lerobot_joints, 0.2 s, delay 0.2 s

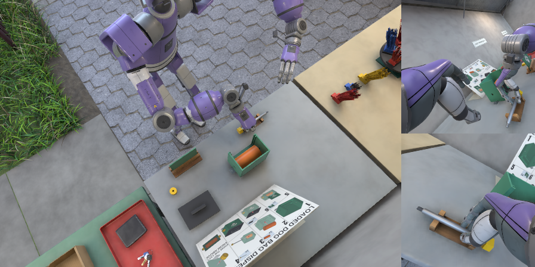R joints 68 22 -66 98 15 -83 82, 535 -16 868, 4 16 -99, 96 -26 0, 9, tips 15 31 125, 24 55 126, 7 55 126, -10 41 66. L joints 129 58 -139 90 -147 -43 -129, 538 176 1031, 28 -61 -74, -31 67 -67, 63, tips 15 -7 124, 21 -86 126, 4 -86 125, -12 -86 122. Torso joints 465. Base. Camera 755 -492 2037, -29 24 -93, 76 65 -7
{"right_j1.pos": 67.7, "right_j2.pos": 21.7, "right_j3.pos": -65.6, "right_j4.pos": 98.1, "right_j5.pos": 15.3, "right_j6.pos": -83.2, "right_j7.pos": 82.1, "right_grip.pos": 9, "right_thumb_x.pos": 15.0, "right_thumb_y.pos": 30.9, "right_thumb_z.pos": 124.5, "right_index_x.pos": 24.0, "right_index_y.pos": 54.7, "right_index_z.pos": 125.8, "right_middle_x.pos": 6.6, "right_middle_y.pos": 54.9, "right_middle_z.pos": 125.6, "right_ring_x.pos": -10.5, "right_ring_y.pos": 40.5, "right_ring_z.pos": 66.1, "left_j1.pos": 128.5, "left_j2.pos": 58.1, "left_j3.pos": -138.8, "left_j4.pos": 90.1, "left_j5.pos": -146.8, "left_j6.pos": -43.3, "left_j7.pos": -129.0, "left_grip.pos": 66, "left_thumb_x.pos": 15.0, "left_thumb_y.pos": -7.4, "left_thumb_z.pos": 124.4, "left_index_x.pos": 20.9, "left_index_y.pos": -86.1, "left_index_z.pos": 125.8, "left_middle_x.pos": 4.1, "left_middle_y.pos": -85.7, "left_middle_z.pos": 125.4, "left_ring_x.pos": -12.1, "left_ring_y.pos": -86.5, "left_ring_z.pos": 121.8, "t1.pos": 465.0, "forward.pos": 0.0, "left.pos": 0.0, "turn_left.pos": 0.0}

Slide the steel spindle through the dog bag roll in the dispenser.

{"right_j1.pos": 68.3, "right_j2.pos": 21.8, "right_j3.pos": -65.5, "right_j4.pos": 98.8, "right_j5.pos": 15.9, "right_j6.pos": -84.1, "right_j7.pos": 82.1, "right_grip.pos": 0, "right_thumb_x.pos": 17.0, "right_thumb_y.pos": 49.5, "right_thumb_z.pos": 118.6, "right_index_x.pos": 21.7, "right_index_y.pos": 45.9, "right_index_z.pos": 122.3, "right_middle_x.pos": 6.1, "right_middle_y.pos": 47.1, "right_middle_z.pos": 121.9, "right_ring_x.pos": -10.5, "right_ring_y.pos": 40.6, "right_ring_z.pos": 60.9, "left_j1.pos": 128.5, "left_j2.pos": 58.1, "left_j3.pos": -138.8, "left_j4.pos": 90.1, "left_j5.pos": -146.8, "left_j6.pos": -43.3, "left_j7.pos": -129.1, "left_grip.pos": 66, "left_thumb_x.pos": 15.3, "left_thumb_y.pos": -7.2, "left_thumb_z.pos": 124.5, "left_index_x.pos": 20.8, "left_index_y.pos": -85.5, "left_index_z.pos": 125.8, "left_middle_x.pos": 4.0, "left_middle_y.pos": -85.6, "left_middle_z.pos": 125.3, "left_ring_x.pos": -12.1, "left_ring_y.pos": -86.4, "left_ring_z.pos": 121.8, "t1.pos": 465.2, "forward.pos": 0.0, "left.pos": 0.0, "turn_left.pos": 0.0}
